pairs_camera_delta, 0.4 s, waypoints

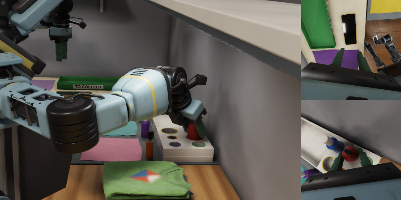R 127 87 1155, 38 66 64, 72 22 -66, 44. L -356 -172 1618, -5 96 28, -19 27 -95, 40. Base. Camera 1239, 5 -96 -28

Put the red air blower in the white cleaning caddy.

R: position x=+0 y=+0 z=+0 grip=+13 | L: position x=+0 y=+0 z=+0 rotation rx=+0.1 ry=-0.1 rz=+0.0 | base forward=+0 left=+0 turn_left=+0.0
